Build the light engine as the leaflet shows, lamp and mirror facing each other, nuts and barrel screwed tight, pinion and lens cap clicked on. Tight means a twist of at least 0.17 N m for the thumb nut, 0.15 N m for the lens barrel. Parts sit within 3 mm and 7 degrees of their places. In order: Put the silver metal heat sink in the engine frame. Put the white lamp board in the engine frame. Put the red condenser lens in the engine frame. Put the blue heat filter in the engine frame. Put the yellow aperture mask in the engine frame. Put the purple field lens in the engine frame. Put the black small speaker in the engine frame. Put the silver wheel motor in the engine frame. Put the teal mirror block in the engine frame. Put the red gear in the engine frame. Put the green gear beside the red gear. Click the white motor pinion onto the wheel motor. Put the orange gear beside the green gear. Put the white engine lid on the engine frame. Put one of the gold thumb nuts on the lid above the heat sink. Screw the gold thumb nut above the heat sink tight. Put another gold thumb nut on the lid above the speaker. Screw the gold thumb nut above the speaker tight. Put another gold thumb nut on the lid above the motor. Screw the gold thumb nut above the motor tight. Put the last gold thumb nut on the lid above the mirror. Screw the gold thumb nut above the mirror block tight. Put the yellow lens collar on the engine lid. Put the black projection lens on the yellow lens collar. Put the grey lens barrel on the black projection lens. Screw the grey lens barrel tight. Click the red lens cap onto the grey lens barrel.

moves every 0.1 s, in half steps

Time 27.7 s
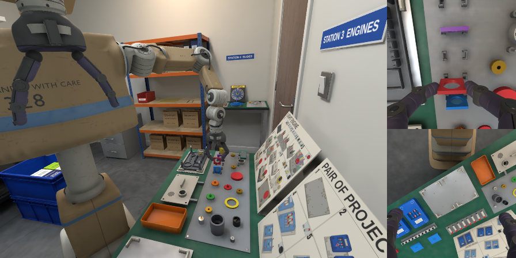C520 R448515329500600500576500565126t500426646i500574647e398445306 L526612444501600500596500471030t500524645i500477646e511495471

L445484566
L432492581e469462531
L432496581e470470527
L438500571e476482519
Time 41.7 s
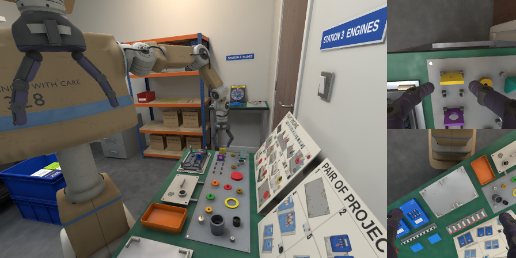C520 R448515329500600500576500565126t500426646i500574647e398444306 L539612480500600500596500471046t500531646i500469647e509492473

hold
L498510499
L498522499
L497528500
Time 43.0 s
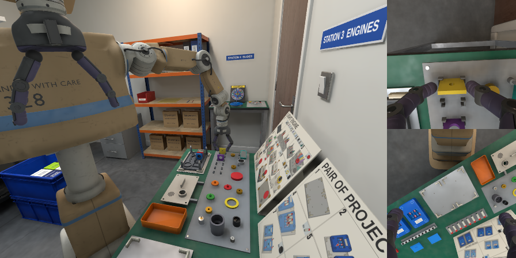C520 R448515329500600500576500565126t500426646i500574647e398444306 L540618480500600500596500471037t500527646i500473647e511498470

Lt500495500i500505500
Lt500501500i500505500
Lt500497499i500505498
Lt500492497i500511496
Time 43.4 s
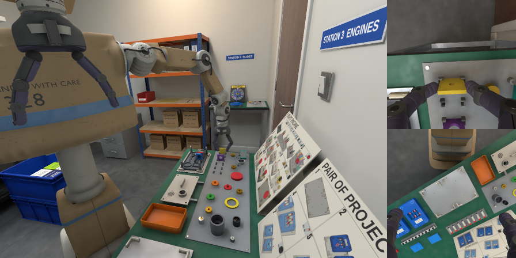C520 R448515329500600500576500565126t500426646i500574647e398444306 L540618480500600500596500471033t500526646i500476647e511498470

Lt500486496i500516494
Li500517495
L498490499
L496480499i500517494
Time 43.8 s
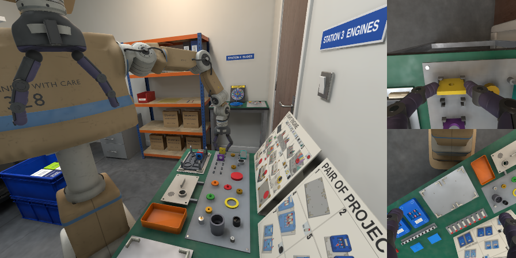C520 R448516329500600500576500565126t500426646i500574647e398444306 L540618480500600500596500471031t500524646i500476646e511498471

L496464499
L496444499
L482432493
L457428480e463440532
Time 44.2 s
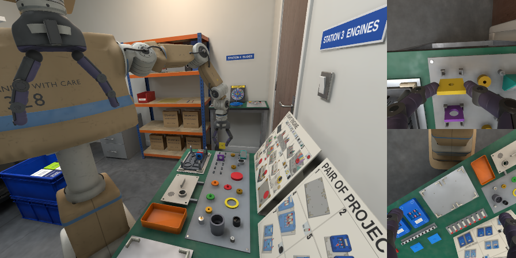C520 R448515329500600500576500565126t500426646i500574647e398444306 L538608479501600500596500471030t500524646i500477646e508489475

L429440464e459442531
L402468452e465458523
L387490444e474472515
L386502443
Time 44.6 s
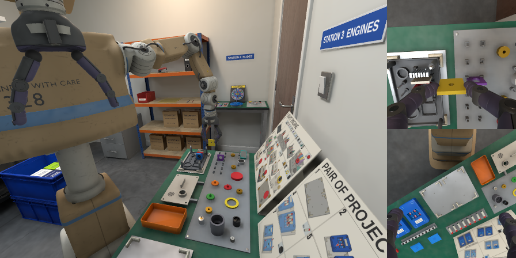C520 R448515329500600500576500565126t500426646i500574647e398444306 L520601470501600501596499471030t500524646i500477646e500479480

L402518452
L426540464
L454552477
L478550489
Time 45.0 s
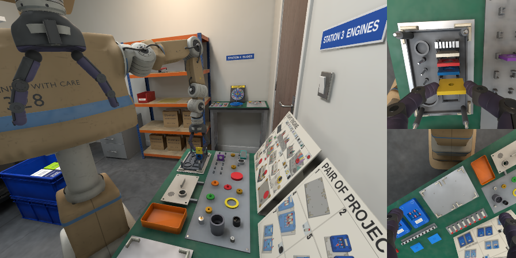C520 R448516329500600500576500565126t500426646i500574647e398445306 L505608462501600500596500471030t500524646i500477646e503484478

L490536497
hold
hold
hold
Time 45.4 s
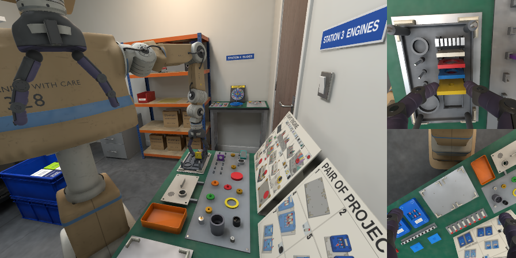C520 R448515329500600500576500565126t500426646i500574647e398445306 L504613462500600500596500471030t500524646i500477646e506488477

hold
L500500500
L500502500
L498504499
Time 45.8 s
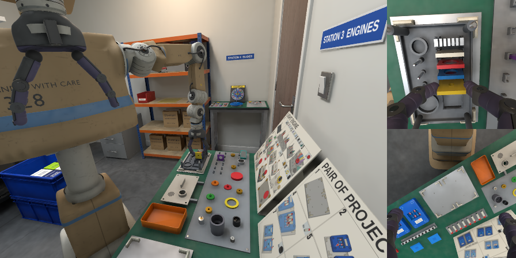C520 R448516329500600500576500565126t500426646i500574647e398445306 L504614462500600500596500471030t500524646i500477646e506489476

L497506500
L497508500
L497508500
L497508500
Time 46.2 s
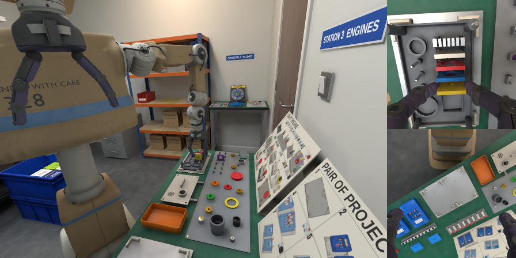C520 R448515329500600500576500565126t500426646i500574647e398445306 L504616461500600500596500471030t500524646i500477646e507491475

L497508500
L497506500
hold
hold
hold
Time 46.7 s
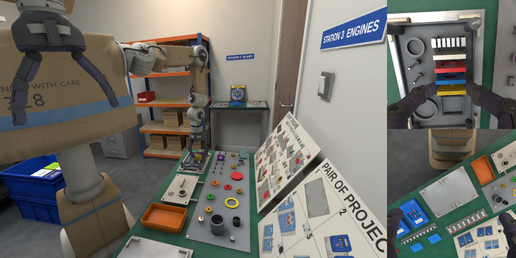C520 R448515329500600500576500565126t500426646i500574647e398445306 L504617461500600500596500471030t500524646i500477646e508492475

L497498500
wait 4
Lt500493498i500510497
Lt500499500i500502500
Lt500502500i500498500
Lt500504500i500497500
Lt500506500i500494500
